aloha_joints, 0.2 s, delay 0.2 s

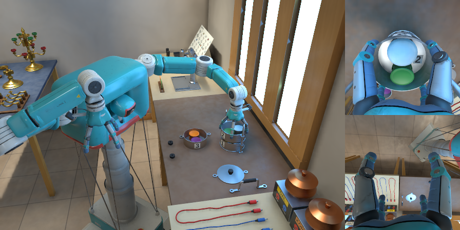R joints 92 86 -49 123 124 -107 -23, 315 -300 1162, 0 0 -100, 0 100 0, 126, tips 0 -73 123, 72 0 123, 0 72 123, -72 0 123. L joints 67 61 -67 79 -94 83 47, 533 366 880, 0 0 -100, 97 26 0, 122, tips 0 66 124, 67 0 124, 0 -69 124, -67 0 124. Torso joints 435. Base. Camera 978 -812 1761, -49 69 -54, 83 56 -3
[1.163, 1.058, -1.166, 1.383, -1.639, 1.443, 0.814, 0.96, 0.000, 0.066, 0.124, 0.067, 0.000, 0.124, 0.000, -0.069, 0.124, -0.067, 0.000, 0.124, 1.598, 1.493, -0.859, 2.151, 2.157, -1.874, -0.408, 1.00, 0.000, -0.073, 0.123, 0.072, 0.000, 0.123, 0.000, 0.072, 0.123, -0.072, 0.000, 0.123, 0.435, 0.000, 0.000, 0.000]

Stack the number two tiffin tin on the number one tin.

[1.156, 1.057, -1.168, 1.383, -1.644, 1.434, 0.815, 1.00, 0.000, 0.071, 0.124, 0.072, 0.000, 0.123, 0.000, -0.074, 0.122, -0.072, 0.000, 0.123, 1.598, 1.493, -0.859, 2.152, 2.158, -1.874, -0.408, 1.00, 0.000, -0.073, 0.123, 0.072, 0.000, 0.123, 0.000, 0.072, 0.123, -0.072, 0.000, 0.123, 0.435, 0.000, 0.000, 0.000]
